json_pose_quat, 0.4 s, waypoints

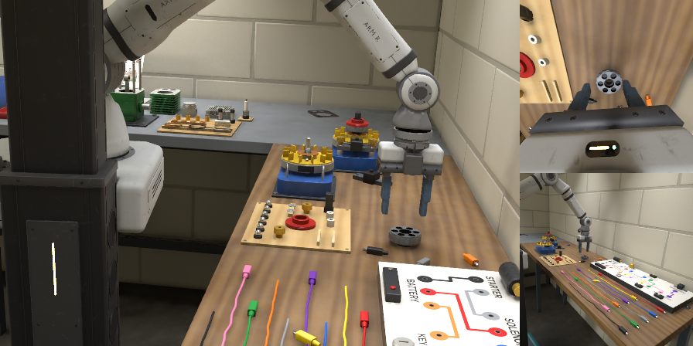R 1 -594 62, 1 1 -100, -5 -100 -1, 59. Base. Camera -1195 -299 473, 96 -2 -28, -1 -100 4
{"arm": {"position": [0.001, -0.594, 0.062], "rotation": [0.004, -1.000, 0.027, -0.003], "gripper": 0.059}, "base": [0.000, 0.000, 0.000]}

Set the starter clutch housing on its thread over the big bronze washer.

{"arm": {"position": [-0.010, -0.598, 0.052], "rotation": [-0.001, -1.000, 0.026, 0.001]}}
